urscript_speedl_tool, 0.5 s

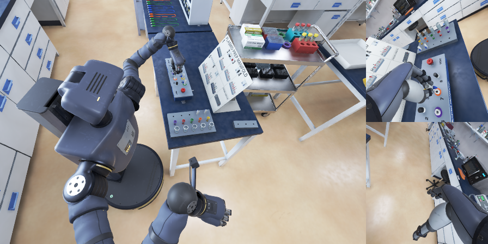R 144 628 38, 0 100 0, 98 0 -18, 96, tips 15 -12 123, 21 106 124, 4 106 125, -13 107 122, -28 104 102. L 22 745 810, -1 100 0, -61 0 79, 3, tips 16 -37 124, 24 -55 125, 6 -55 125, -10 -42 56, -22 -42 51. Base. Camera 1663, 8 86 51, 100 -9 0

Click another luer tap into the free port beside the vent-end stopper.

speedl(in_tool([0.000, 0.000, 0.000, 0.00, 0.00, 0.00]), a=5) # right
rq_move(0) # right
set_thumb([0.000, 0.000, 0.000]) # right
set_index([0.000, 0.000, 0.000]) # right
set_middle([0.000, 0.000, 0.000]) # right
set_ring([0.000, 0.000, 0.000]) # right
set_little([0.000, 0.000, 0.000]) # right
speedl(in_tool([-0.004, 0.002, 0.006, 0.01, -0.01, 0.00]), a=5) # left
rq_move(255) # left
set_thumb([-0.002, 0.009, 0.004]) # left
set_index([-0.001, -0.004, 0.001]) # left
set_middle([0.001, -0.004, 0.003]) # left
set_ring([0.000, -0.002, 0.000]) # left
set_little([0.000, 0.000, 0.000]) # left
set_base([0.000, 0.000, 0.000])
